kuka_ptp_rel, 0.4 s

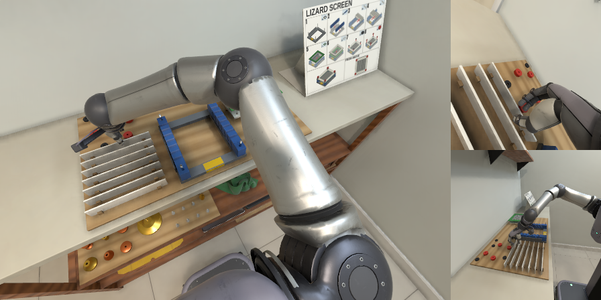R joints 115 7 57 82 -95 -47 67, 575 95 954, -1 0 -100, 97 25 -1, 16, tips 13 25 104, 20 54 105, 5 54 105, -8 34 55. Torso joints 753. Base. Head -27 56. Camera 115 -33 1414, 51 -25 -83, -45 -89 0

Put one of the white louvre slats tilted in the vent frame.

PTP_REL {A1 -2.53, A2 -4.72, A3 0.49, A4 -7.36, A5 0.57, A6 -4.58, A7 3.46}
GRIP(17.8)
